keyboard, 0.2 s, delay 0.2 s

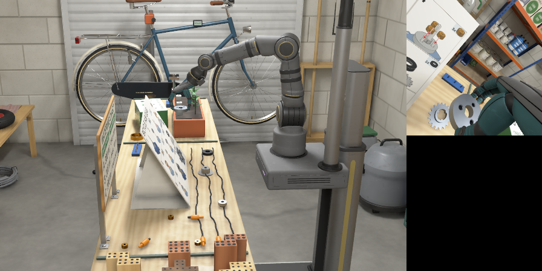R -89 574 1898, 0 100 1, -98 0 19, 49, tips 11 8 105, 20 69 105, 5 68 106. Base. Camera 766, 0 34 94, 100 0 0

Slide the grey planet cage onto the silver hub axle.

> w1 x15 B 18 -60 0.1
